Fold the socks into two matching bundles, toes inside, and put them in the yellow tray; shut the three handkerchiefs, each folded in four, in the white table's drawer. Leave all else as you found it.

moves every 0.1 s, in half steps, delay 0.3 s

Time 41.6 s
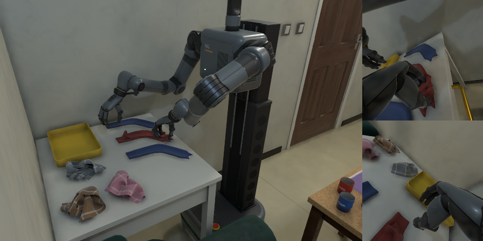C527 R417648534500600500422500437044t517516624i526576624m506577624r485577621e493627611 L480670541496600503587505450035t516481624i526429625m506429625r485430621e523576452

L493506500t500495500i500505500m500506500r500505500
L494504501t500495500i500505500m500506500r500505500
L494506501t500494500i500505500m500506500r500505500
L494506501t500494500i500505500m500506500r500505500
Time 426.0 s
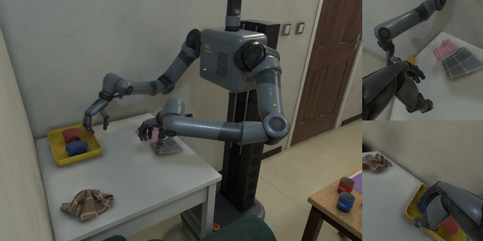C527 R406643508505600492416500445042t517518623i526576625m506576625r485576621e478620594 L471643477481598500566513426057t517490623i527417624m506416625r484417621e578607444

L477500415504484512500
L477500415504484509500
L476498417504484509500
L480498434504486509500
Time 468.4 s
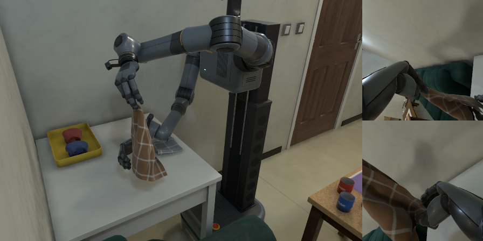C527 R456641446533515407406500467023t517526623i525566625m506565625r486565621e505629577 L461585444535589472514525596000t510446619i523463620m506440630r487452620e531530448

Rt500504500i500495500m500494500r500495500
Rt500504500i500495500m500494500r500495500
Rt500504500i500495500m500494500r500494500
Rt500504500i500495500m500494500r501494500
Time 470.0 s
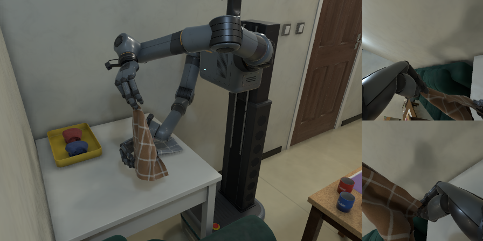C527 R456641446533515407406500467000t517537625i524551625m506550625r487547621e505629577 L461585444535589472514525596000t510446619i523463620m506440630r487452620e531530448

hold
hold
hold
hold
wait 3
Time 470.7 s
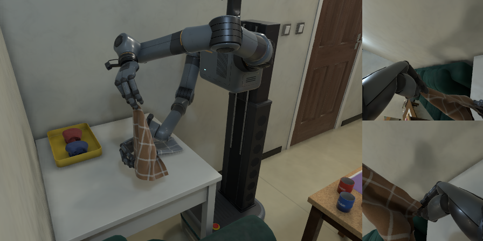C527 R456641446533515407406500467000t516538624i524551625m506549625r487547621e504629577 L461585444535589472514525596000t510446619i523463620m506440630r487452620e531530448

hold
hold
hold
hold
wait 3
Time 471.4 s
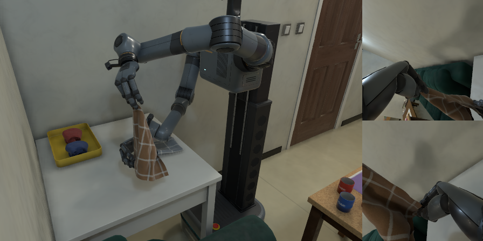C527 R456641446533515407406500467000t516538624i524551625m506549625r487547621e505629577 L461585444535589472514525596000t510446619i523463620m506440630r487452620e531530448

hold
hold
hold
hold
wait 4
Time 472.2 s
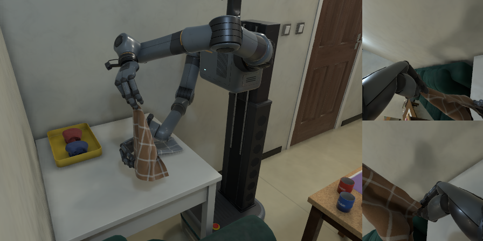C527 R456641446533515407406500467000t516538624i524551625m506549625r487547621e505629577 L461585444535589472514525596000t510446619i523463620m506440630r487452620e531530448

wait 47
R499498502 L501500498
R496496507505500503500 L504498493502504504500e516488493
R493492515509500508500 L510498487506510509500e533480485
R491484523515498514500 L517496480508516514500e555474475
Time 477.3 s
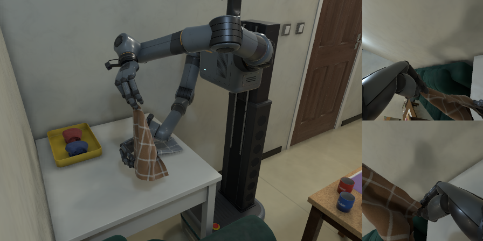C527 R456641446533515407406500467000t516538624i524551625m506549625r487547621e504629577 L461585444535589472514525596000t510446619i523463620m506440630r487452620e531530448

R490478527520498517500 L522496476510522518500e570482466
R488474528522498518500 L523498474512526519500e581492461
R488474528522498518500 L521500473512526519500
R488472528521498520500 L520500475511524521500
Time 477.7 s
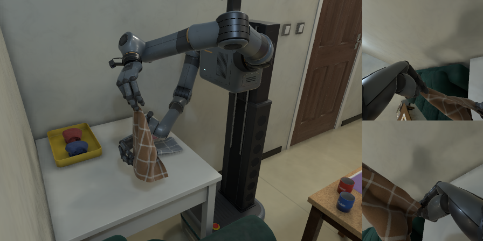C527 R454639450531526409406496467000t516538624i524551625m506549625r487547621e497629584 L463585440525593473521522595000t510446619i523463619m506440630r487452620e542526443

R489472526521496520500 L520502475511524521500
R489468526520496517500 L520506475512524519500
R490466524522498518500 L519508477512524519500
R492464524522498518500 L516512477511524521500
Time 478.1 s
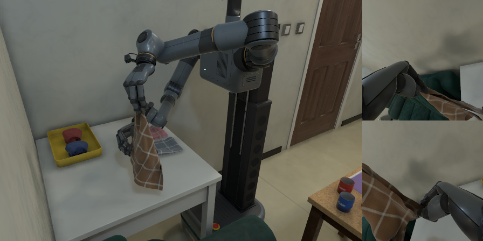C527 R452634455528543414407489465000t516538624i524551625m506549625r487547621e487626590 L466585436508597478534518592000t510446619i523463619m506440630r487452620e556526437

R492462521522498518500e444454515 L515514479511526521500
R493462519522496518500 L515516479512526519500
R496462518522496518500 L514516481512524519500
R496462518522498518500 L513518482511524521500
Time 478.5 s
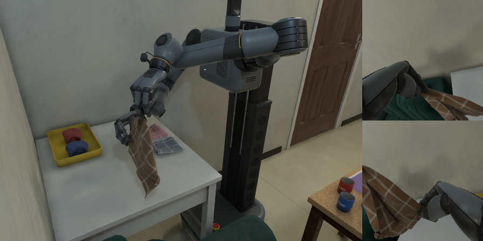C527 R449627462521561424410482460000t516538624i524551625m506549625r487547621e472615596 L470588430488598488550517585000t510446619i523463619m506440629r487452620e578531432

R495460516522498518500 L512520484511524521500
R497458512522498518500t507540478 L511520486511526521500
R501456510522498518500 L507520488511526521500
R501456510522498518500e467452484 L506522490512524519500
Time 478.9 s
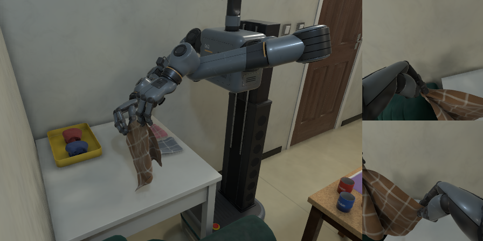C527 R448619466513575435414477455000t516538624i524551625m506549625r487547621e463606597 L472591427472596500563519576000t510446619i523463619m506440629r487452620e593535433

R500456507522498518500e469450481 L506524490512524519500
R501458506522498518500 L503522492512524522500
R502458504522498518500 L503522492511524521500
R503466502517498515500 L500518496509520515500
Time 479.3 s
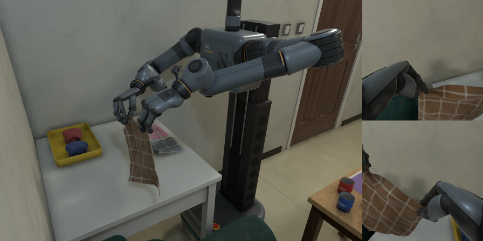C527 R447609469503586449418473450000t516538624i524551625m506549625r487547621e456596594 L474596426459590514573523564000t510446619i523463619m506440630r487452620e600538435

R504476500511498509500 L501514498508514510500
R502486501507498504500 L503510499506508506500
R502494501503500502500
hold
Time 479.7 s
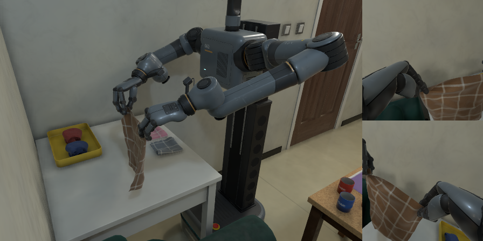C527 R447602470493591460422470445000t516538624i524551625m506549625r487547621e453590590 L474599425452584526579528555000t510446619i523463619m506440630r487452620e601540435

R500500500
hold
hold
L500502500
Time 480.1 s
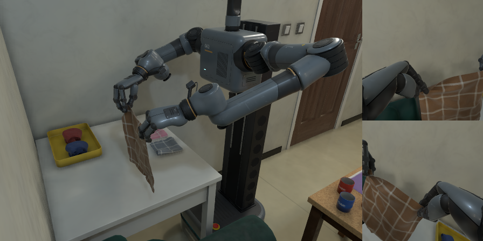C527 R448600470491593463423470444000t516538624i524551625m506549625r487547621e453588588 L474600425451582530580529553000t510446619i523463619m506440629r487452620e602543434

hold
hold
hold
hold
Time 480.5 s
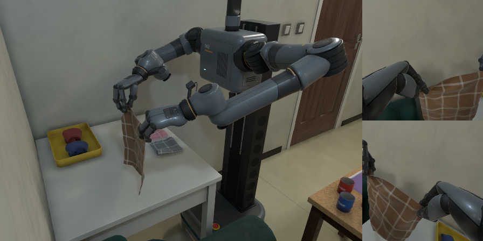C527 R447600470492593463423470444000t516538624i524551625m506549625r487547621e453588588 L474601425451582530580529553000t510446619i523463619m506440629r487452620e602544434

hold
hold
hold
hold
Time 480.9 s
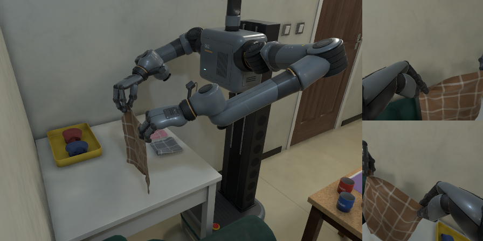C527 R447600470492592463423470444000t516538624i524551625m506549625r487547621e453588588 L474601425451582530580529553000t510446619i523463619m506440629r487452620e602544434

hold
hold
hold
hold
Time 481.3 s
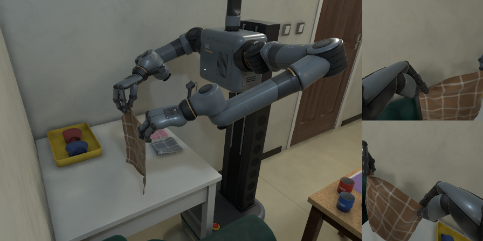C527 R447600470492592463423470444000t516538624i524551625m506549625r487547621e453588588 L474601425451582530580529553000t510446619i523463619m506440629r487452620e602544434

hold
hold
hold
hold
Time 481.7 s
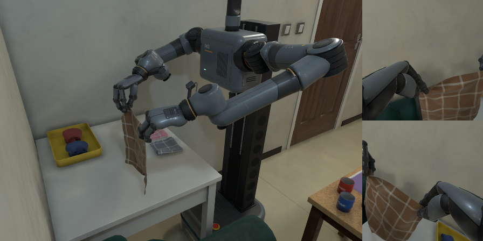C527 R447601470492592463423470444000t516538624i524551625m506549625r487547621e453588588 L474601425451582530580529553000t510446619i523463619m506440629r487452620e602544434

hold
hold
hold
hold
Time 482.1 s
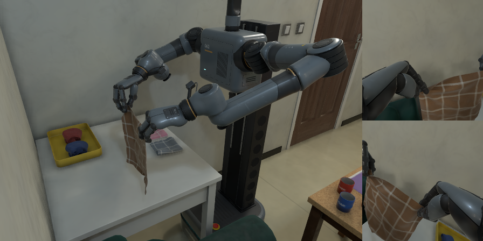C527 R447601470492592463423470444000t516538624i524551625m506549625r487547621e453588588 L474601425451582530580529553000t510446619i523463619m506440629r487452620e602544434

hold
hold
hold
hold
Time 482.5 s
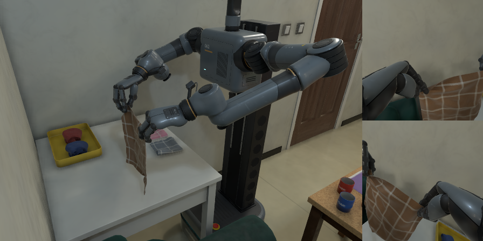C527 R447600470492592463423470444000t516538624i524551625m506549625r487547621e453588588 L474601425451582530580529553000t510446619i523463619m506440629r487452620e602544434

hold
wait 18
L497498501499496497500
L497498501501492494500
L500496500501486491500
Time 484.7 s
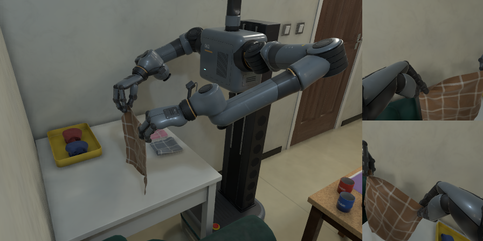C527 R447600470492592463423470444000t516538624i524551625m506549625r487547621e453588588 L474601425451582530580529553000t510446619i523463619m506440629r487452620e602544434

L502500501502480485500
L501502503504476482500e487478502
L501500503503474480500
L499498502503474480500
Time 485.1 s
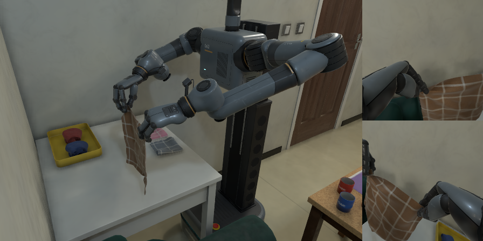C527 R447601470492593463423470444000t516538624i524551625m506549625r487547621e453588588 L474600424453585526576523561000t510446619i523463619m506440629r487452620e601539435

L499500502503474480500
L497498501503474480500
L499496502503474480500
L498498503503476480500
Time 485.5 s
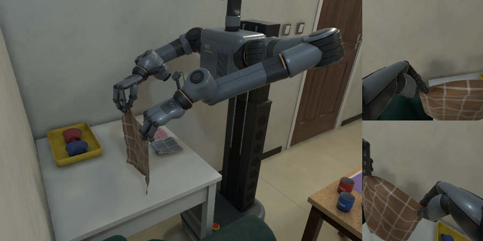C527 R447600470492593463423470444000t516538624i524551625m506549625r487547621e453588588 L474601425462590520565511575000t510446619i523463619m506440629r487452620e597536434

L496498502502476482500
L497498501503474483500
L497498501504474482500
L498500499507476481500
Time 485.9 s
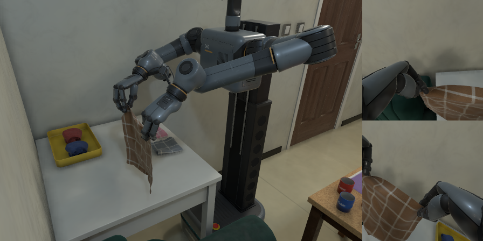C527 R447600470491592463423470444000t516538624i524551625m506549625r487547621e453588588 L474601425471594516552501585000t510446619i523463619m506440630r487452620e592535433

L498498499513478482500
L499498497518480485500
L499500497518480485500
L499500497518480485500
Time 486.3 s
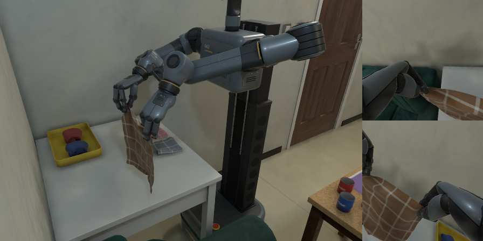C527 R447600470491592463423470444000t516538624i524551625m506549625r487547621e453588588 L474601424481597516535491593000t510446619i523463619m506440630r487452620e583532433

L498500496518480485500e465486504
L499500497519480484500
L498498499519480484500
L498500499518480485500
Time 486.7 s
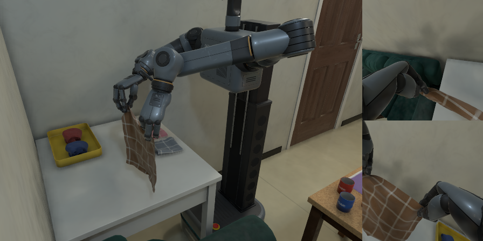C527 R447600470491592463423470444000t516538624i524551625m506549625r487547621e453588588 L474601424489595529516473595000t510446619i523463619m506440630r487452620e574529433

L499502497518480485500
L500502496518478485500
L499500497518478485500
L499500497517482487500
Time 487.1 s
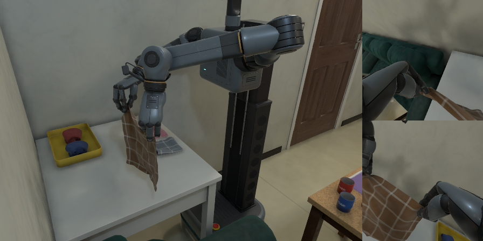C527 R447601470491592463423470444000t516538624i524551625m506549625r487547621e453588588 L474601424494591541497458591000t510446619i523463619m506440630r487452620e567528434

L500500500514488490500
L500500500507492493500
hold
hold
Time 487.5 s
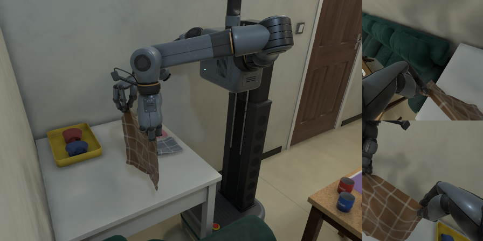C527 R447601470492593463423470444000t516538624i524551625m506549625r487547621e453588588 L474601424496585552480448583000t510446619i523463619m506440630r487452620e561529434

hold
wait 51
R499512494501500503500 L500512493502500501500
R500526488501502506500 L499526486
R502544485502506508500 L500544481
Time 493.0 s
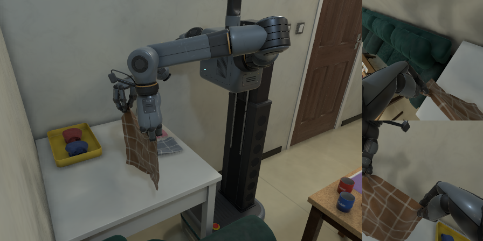C527 R447601470492592463423470444000t516538624i524551625m506549625r487547621e453588588 L474601424497585552478448583000t510446619i523463619m506440630r487452620e560529434

R506556487500506512500e510520487 L503558483e492514498
R518558502498504511500e511524502 L517558499
R532552517497502508500e514530516 L530550516
R543546526497500505500e515530521 L541544525
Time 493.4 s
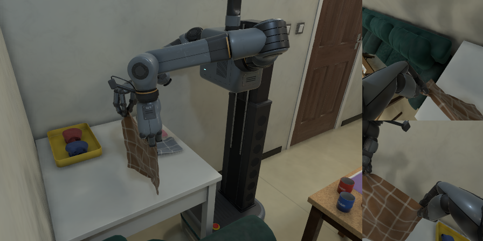C527 R448608468486592464423467446000t516538624i524551625m506549625r487547621e455592586 L475608421496585553478447582000t510446619i523463619m506440630r487452620e559532434

R546542528495500504500e516530524 L545542526
R544544527495500504500e516530524 L545544526
R543546526498500503500e516528519 L543546526
R543546526499500502500e517526518 L544544525
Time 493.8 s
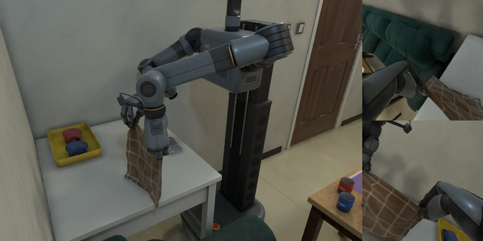C527 R455619471480591462424462447000t515540624i524549624m506549625r487547621e458598590 L482619424496585553479448582000t510446619i523463619m506440630r487452620e565534432

R543544526499500502500e517524518 L544542525
R546542528498500503500e517524518 L545542526
R546542528498500503500 L544542527
R544542527 L545544526
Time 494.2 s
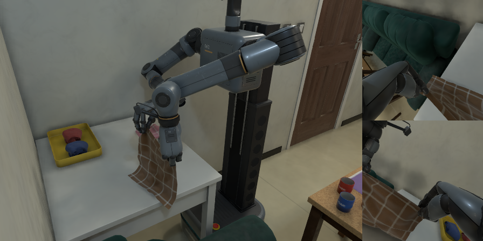C527 R464628477478589461425459448000t515540624i524548624m506549625r487547621e461604594 L491628430496585553479447582000t510446619i523463619m506440630r487452620e572535431

R543544526499500502500 L544544525
R543544526498500503500 L544544525
R544544527498500503500e518518513 L545544526
R546544528e517516511 L545542526
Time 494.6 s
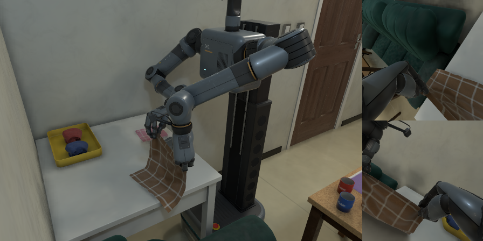C527 R474638483476588460426457449000t515540624i524548624m506549625r487547621e466610598 L501638436496585553479447582000t510446619i523463619m506440630r487452620e578538430

R544542527499500502500e520518513 L544542525
R544544527498500503500e523520512 L544544525
R543542526e521520511 L542542524
R534534521499500502500e518516509 L535534519
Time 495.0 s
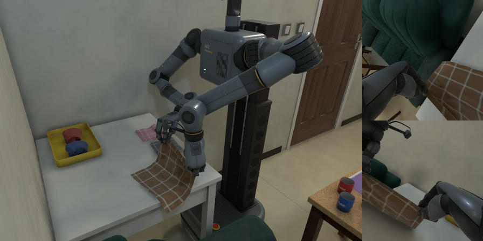C527 R484647489474587458427454449000t515540624i524548624m506549625r487547621e471614600 L511647442496585553479447582000t510446619i523463619m506440630r487452620e582540430

R523524516e513510506 L524524515
R511512509 L514512508
hold
hold
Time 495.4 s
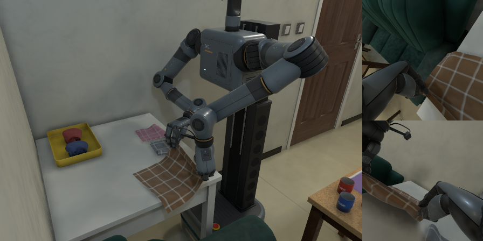C527 R493656494472586457428452450000t515540624i524548624m506549625r487547621e475617602 L519656447496584553479447582000t510446619i523463619m506440630r487452620e585543430

R500500500
hold
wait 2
R505500503
R509500505499502497500 L500500500
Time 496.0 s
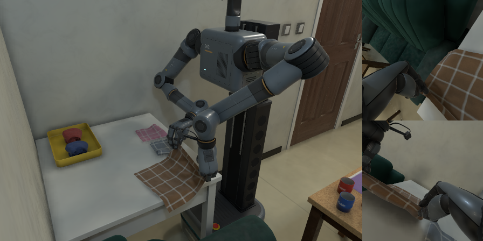C527 R494656494472586457428452450000t515540624i524548624m506549625r487547621e475618602 L520656447496584553478447582000t510446619i523463619m506440630r487452620e585543430

R514500508500504496500 L501500503
R519500512502506497500
R520502513502506497500 L502500504
R520502513503504495500 L501500506
R520500513503504495500
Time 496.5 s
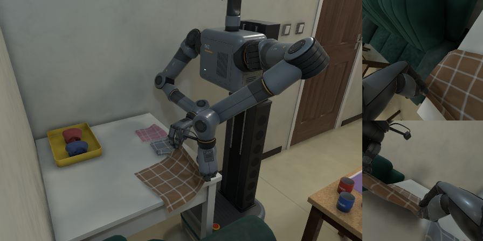C527 R496657496473587458426454451000t515540624i524548624m506549625r487547621e477619602 L520657448496584553479447582000t510446619i523463619m506440630r487452620e585543430

R519500512503504495500e510506499 L500500504
R515502509502504497500e507504497
R510500506
R507500504501502498500
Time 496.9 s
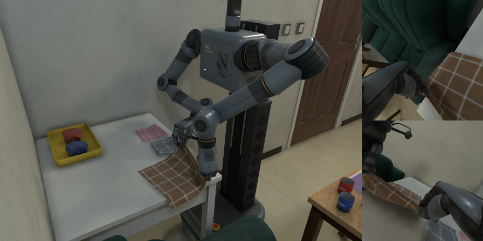C527 R501657499475589461423458453000t515540624i524548624m506549625r487547621e480621603 L520657449496584553478447582000t510446619i523463619m506440630r487452620e585543430

hold
hold
hold
R492490497502498497500 L500490500498498499500
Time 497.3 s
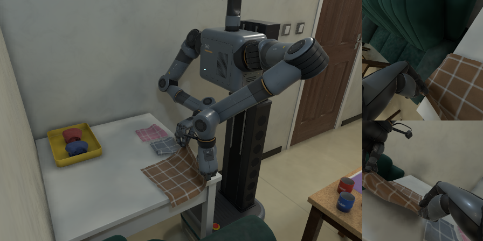C527 R503657500476589463421459454000t515540624i524548624m506549625r487547621e481622602 L521657449496584553478447582000t510446619i523463619m506440630r487452620e585543430

R485480493505494491500 L500480500498496499500
R479470489509492485500 L498472496500496500500
R472464485513490480500 L496468495500494500500
R465470481514490478500 L493474493500494500500
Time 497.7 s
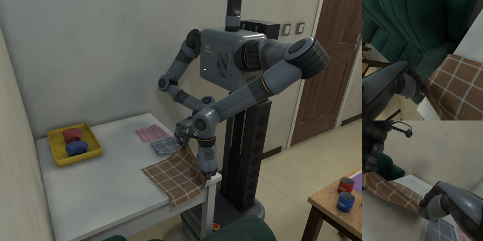C527 R501655499479591464421463451000t515540623i524548624m506549625r487547621e480621603 L520655449496585553477448582000t510446619i523463619m506440630r487452620e586543430

R460478478515492479500e467476489 L487482490500496500500
R456486473515494479500e469476481 L482488484
R455490470515498479500e478482479 L474492481
R455494470514500481500e482484475 L469496478
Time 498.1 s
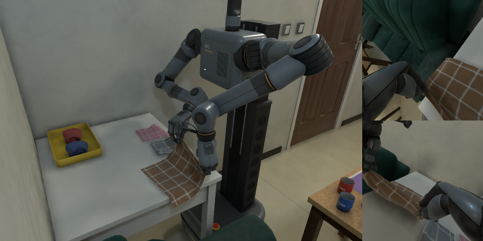C527 R494649495497596473420481443000t515541623i524548624m506550625r487547621e474616602 L519649447493585552474448581000t510446619i523463619m506440630r487452620e588541431

R454496472514500481500e482484472 L467496477
R454500472515500479500e483484471 L469500478
R457504471516500477500e485484467 L469506478
R459512472517500476500i498478488 L469514478
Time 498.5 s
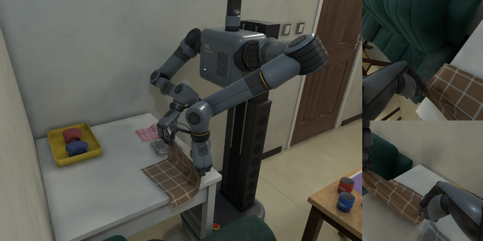C527 R485648489512598484419501441000t515541623i524548624m506550626r487547621e469613597 L512648443494585552474448581000t510446619i523463619m506440630r487452620e583541430

R460522473517500476500 L470520479
R462526474517500476500 L472526480
R464530475519500477500 L472528480e459512498
R467534477518500478500 L474532481e458512500
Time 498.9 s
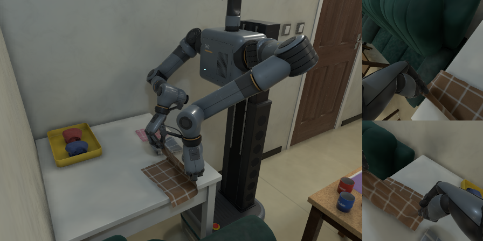C527 R476651483531595497422524443000t515541623i524548624m506550626r487547621e466609589 L505651438494585553474448581000t510446619i523463619m506440630r487452620e576542429

R469536478516500477500 L474534484
R472540480516500477500 L478538486
R476540483515502479500 L482540487
R481536488512502484500 L487534490
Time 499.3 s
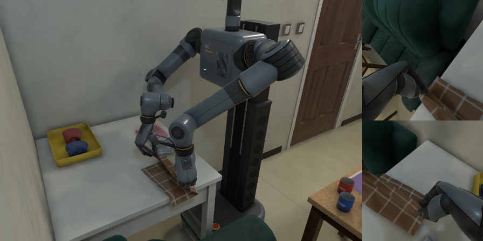C527 R470658479548587510428546447000t515541623i524549624m506550626r487547621e466607579 L500658434494585553474448581000t510446619i523463619m506440630r487452620e567545429

R488526493509500489500 L491524495
R495512497503500495500 L497512498
hold
hold
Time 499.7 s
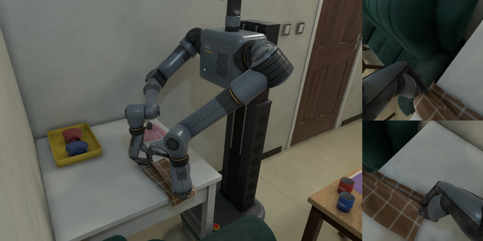C527 R466665476559579518435559452000t515542623i524549624m506550626r487547621e468605571 L497665432494585553474448581000t510446619i523463619m506440630r487452620e562549429

hold
hold
hold
R497506498507496504500 L502498501
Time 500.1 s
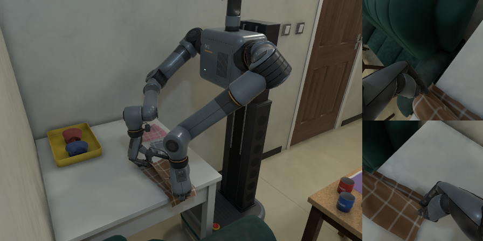C527 R466666476560578518435560453000t515542623i524549624m506550626r487547621e468605569 L496666432494585552474448581000t510446619i523463619m506440630r487452620e561551429

R494510494512490507500 L505498503
R494510491514488508500 L507498504
R494510491513488510500 L506498501
R496506495507492507500 L504498500
hold
